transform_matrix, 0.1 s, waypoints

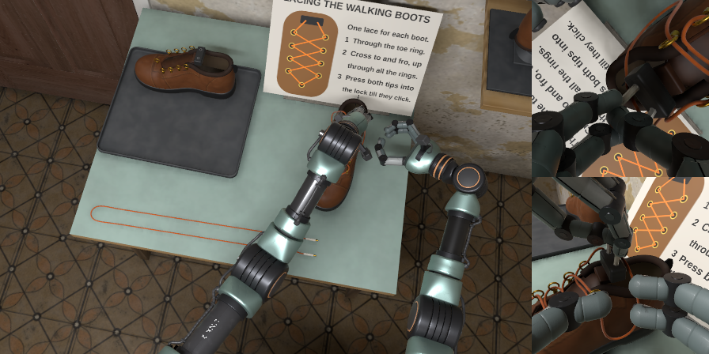R 788 -38 937, 37 88 -31, 93 -36 9, 12, tips 0 -15 129, 12 14 131, -12 14 131. L 810 37 941, 68 -7 -73, -53 63 -56, 0, tips 0 -2 142, 12 -7 147, -12 5 142. Base. Camera 147 57 2144, 35 11 -93, 31 -95 1
right matrix: 0.033 0.928 0.371 0.788 0.321 -0.362 0.875 -0.038 0.946 0.091 -0.310 0.937; gripper: 0.012; thumb: 0.000 -0.015 0.129; index: 0.012 0.014 0.131; middle: -0.012 0.014 0.131
left matrix: -0.501 -0.530 0.684 0.810 -0.770 0.634 -0.072 0.037 -0.395 -0.563 -0.726 0.941; gripper: 0.000; thumb: 0.000 -0.002 0.142; index: 0.012 -0.007 0.147; middle: -0.012 0.005 0.142
base: 0.000 0.000 0.000

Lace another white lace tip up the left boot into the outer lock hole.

right matrix: 0.038 0.928 0.371 0.789 0.323 -0.363 0.874 -0.039 0.946 0.086 -0.313 0.936; gripper: 0.011
left matrix: -0.517 -0.529 0.673 0.810 -0.763 0.641 -0.083 0.037 -0.387 -0.556 -0.735 0.941; thumb: 0.000 -0.021 0.129; index: 0.012 0.018 0.134; middle: -0.012 0.017 0.135
